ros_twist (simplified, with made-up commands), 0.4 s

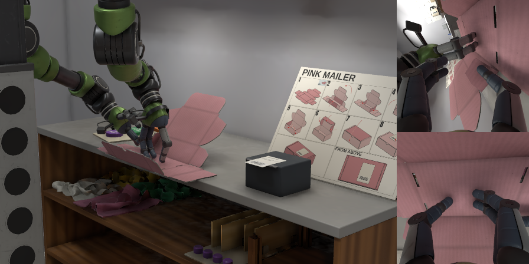R 354 -20 19, 0 -2 -100, 2 100 -2, 36, tips 0 -27 145, 12 26 145, -12 26 145. L 381 77 67, 2 -98 -19, 41 18 -89, 54, tips 0 36 146, 12 -36 147, -12 -35 146. Base. Camera -735 -1424 476, 65 73 -21, 75 -67 0

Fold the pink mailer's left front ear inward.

right_twist: {linear: {x: 0.000, y: 0.000, z: 0.000}, angular: {x: 0.00, y: 0.00, z: 0.00}}
right_gripper: {position: 0.038}
right_thumb: {thumb_x: 0.000, thumb_y: 0.000, thumb_z: 0.000}
right_index: {index_x: 0.000, index_y: 0.000, index_z: 0.000}
right_middle: {middle_x: 0.000, middle_y: 0.000, middle_z: 0.000}
left_twist: {linear: {x: -0.093, y: 0.124, z: 0.000}, angular: {x: 0.04, y: 0.56, z: 0.01}}
left_gripper: {position: 0.055}
left_thumb: {thumb_x: 0.000, thumb_y: 0.000, thumb_z: 0.000}
left_index: {index_x: 0.000, index_y: 0.000, index_z: 0.000}
left_middle: {middle_x: 0.000, middle_y: 0.000, middle_z: 0.000}
cmd_vel: {linear: {x: 0.000, y: 0.000}, angular: {z: 0.000}}
